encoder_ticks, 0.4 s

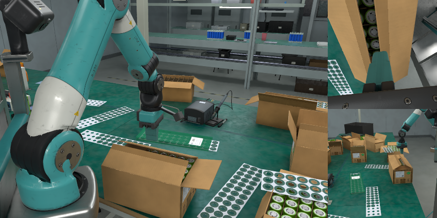R joints -44 29 120 0 31 78, 513 170 266, 0 0 -100, -56 -83 0, 0. Torso joints 762. Camera 317 -630 692, 26 89 -37, 96 -28 0
1549,2376,3415,2051,2403,2936,0,762

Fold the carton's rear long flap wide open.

1490,2437,3377,2050,2380,3058,1,762
